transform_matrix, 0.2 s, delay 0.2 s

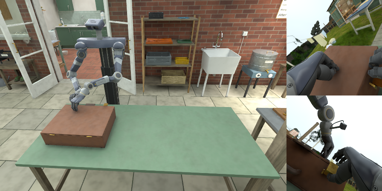R 564 -145 920, 89 22 -41, 40 10 91, 51, tips 15 14 125, 21 79 126, 4 79 126, -13 78 122, -28 80 110. L 688 -95 939, 27 -16 -95, -80 51 -31, 0, tips 14 -53 118, 24 -49 125, 4 -49 125, -12 -51 122, -27 -53 109. Base. Camera 1749 598 1744, -85 -7 -52, -7 100 -2
right matrix: -0.239 0.396 0.886 0.564 0.971 0.099 0.218 -0.145 -0.002 0.913 -0.409 0.920; gripper: 0.051; thumb: 0.015 0.014 0.125; index: 0.021 0.079 0.126; middle: 0.004 0.079 0.126; ring: -0.013 0.078 0.122; little: -0.028 0.080 0.110
left matrix: -0.535 -0.801 0.269 0.688 -0.845 0.509 -0.164 -0.095 -0.006 -0.315 -0.949 0.939; gripper: 0.000; thumb: 0.014 -0.053 0.118; index: 0.024 -0.049 0.125; middle: 0.004 -0.049 0.125; ring: -0.012 -0.051 0.122; little: -0.027 -0.053 0.109
base: 0.000 0.000 0.000

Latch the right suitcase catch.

right matrix: -0.228 0.393 0.891 0.571 0.974 0.095 0.208 -0.146 -0.003 0.915 -0.404 0.928; gripper: 0.015; thumb: 0.017 0.041 0.119; index: 0.021 0.067 0.124; middle: 0.004 0.073 0.124; ring: -0.013 0.075 0.122; little: -0.028 0.077 0.109
left matrix: -0.534 -0.804 0.262 0.687 -0.846 0.509 -0.161 -0.094 -0.004 -0.307 -0.952 0.934; gripper: 0.001; thumb: 0.012 -0.044 0.120; index: 0.024 -0.051 0.126; middle: 0.004 -0.050 0.125; little: -0.028 -0.053 0.109
